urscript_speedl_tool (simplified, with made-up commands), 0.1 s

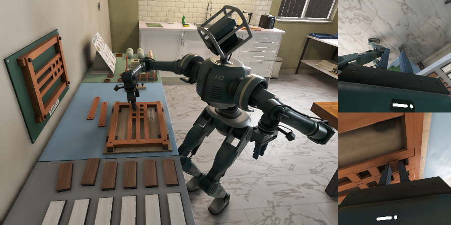R -186 667 1204, 10 98 19, -12 -18 98, 21. L 389 581 690, 0 100 0, -81 0 -58, 28. Base. Camera 712, 2 50 86, 100 -5 0

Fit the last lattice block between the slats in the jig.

right: speedl(in_tool([0.002, -0.011, 0.016, -0.02, 0.37, 0.07]), a=5)
right: rq_move(227)
left: speedl(in_tool([0.000, 0.000, 0.000, 0.00, 0.00, 0.00]), a=5)
left: rq_move(191)
set_base([0.000, 0.000, 0.00])
